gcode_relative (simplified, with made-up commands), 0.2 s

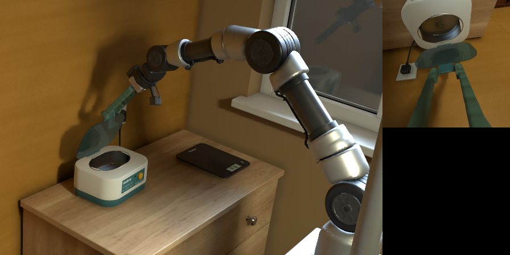R 815 -7 263, 62 5 -79, -10 100 -1, 40. Camera -342 1307 987, 51 -77 -39, -80 -59 11

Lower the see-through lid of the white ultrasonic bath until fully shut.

G91 G1 X-33.4 Y-3.4 Z-19.7 A0.0 B1.3 C-0.1 S36.6
